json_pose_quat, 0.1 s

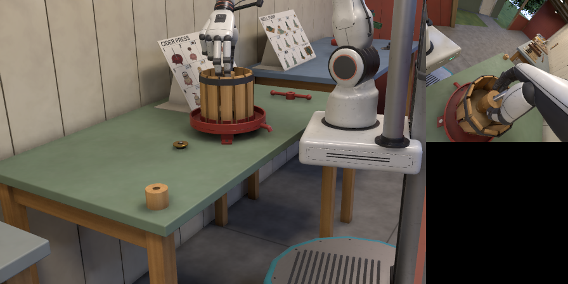R 461 -38 964, -1 0 -100, -7 100 0, 56, tips 21 28 177, 34 105 178, 9 106 178, -14 61 80, -31 59 72. Base. Camera -25 1487 1302, 31 -89 -34, -95 -32 -3
{"arm": {"position": [0.461, -0.038, 0.964], "rotation": [0.004, 0.035, -0.999, 0.001], "gripper": 0.056, "thumb": [0.021, 0.028, 0.177], "index": [0.034, 0.105, 0.178], "middle": [0.009, 0.106, 0.178], "ring": [-0.014, 0.061, 0.080], "little": [-0.031, 0.059, 0.072]}, "base": [0.000, 0.000, 0.000]}

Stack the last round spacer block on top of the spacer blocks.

{"arm": {"position": [0.461, -0.039, 0.968], "gripper": 0.057, "thumb": [0.022, 0.028, 0.177], "index": [0.034, 0.106, 0.178], "ring": [-0.014, 0.061, 0.085], "little": [-0.031, 0.057, 0.077]}}
